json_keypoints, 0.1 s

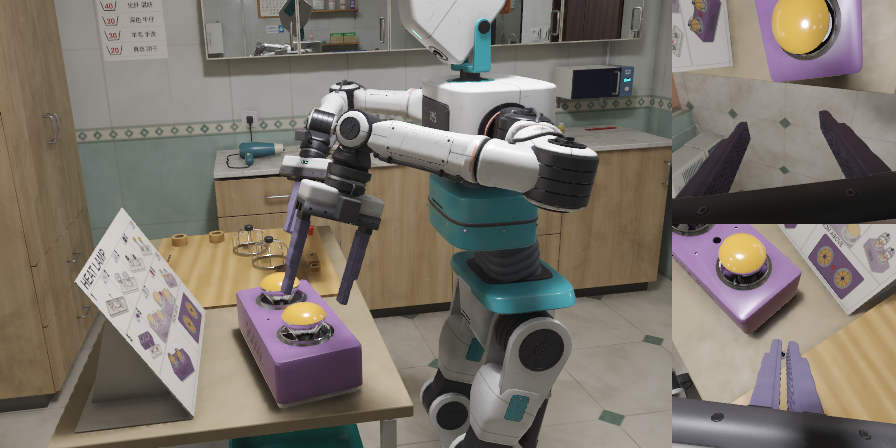R 458 -65 183, 35 43 -83, 78 -63 0, 7. L 447 392 222, 33 13 -94, -92 -18 -35, 85. Base. Camera 519 1317 625, -11 -95 -30, -99 13 -4
{"right": {"points": [416.0, -116.6, 283.2, 447.5, -56.4, 183.3, 468.7, -73.7, 183.3]}, "left": {"points": [408.1, 375.9, 334.7, 399.0, 382.7, 204.3, 495.3, 401.3, 240.5]}, "base": [0.0, 0.0, 0.000]}

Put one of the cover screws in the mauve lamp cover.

{"right": {"points": [429.7, -73.2, 306.0, 462.3, -13.2, 206.8, 478.5, -25.4, 206.8]}, "left": {"points": [407.7, 376.1, 334.8, 398.7, 382.7, 204.4, 495.0, 401.3, 240.6]}}
